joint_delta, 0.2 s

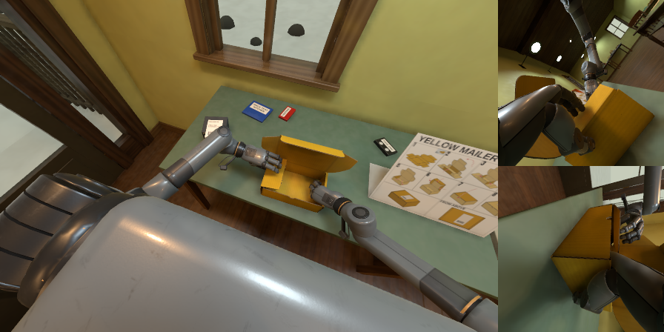R joints 9 62 -61 100 -54 -4 43, 465 -166 22, 68 -8 -73, 10 100 -1, 9, tips 17 34 123, 24 57 123, 6 61 124, -14 60 121. L joints 4 29 -18 99 103 -66 -97, 458 62 90, 22 -63 -75, 16 78 -61, 53, tips 17 -12 124, 27 -81 125, 6 -81 125, -16 -81 121. Torso joints 738. Base. Head 21 60. Camera 108 26 696, 47 18 -87, 36 -93 0

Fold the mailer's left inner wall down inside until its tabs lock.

R422430584469448545451491t502511497i500498500m500498498r500498499 L505500487510480514524499t500500500i500500501m500500500r500500500 T499 B500500500
